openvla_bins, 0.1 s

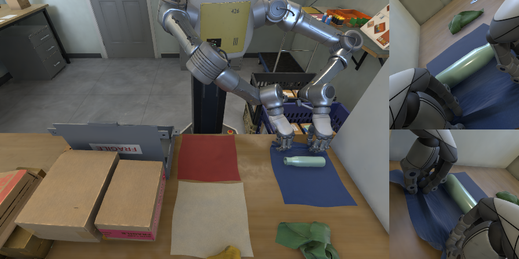R 381 65 894, 1 73 68, 44 61 -66, 0, tips 19 51 128, 23 61 132, 6 67 133, -11 68 131. L 513 73 882, 1 73 68, -3 -68 73, 13, tips 17 -39 133, 24 -67 135, 6 -69 135, -11 -68 131. Base. Camera 682, -1 -72 -69

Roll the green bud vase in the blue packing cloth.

128 129 128 128 128 128 0 128 128 129 129 126 129 128 128 128 128 127 128 128 128 127 128 128 128 0 128 128 128 128 128 128 128 129 128 128 128 128 128 128 128
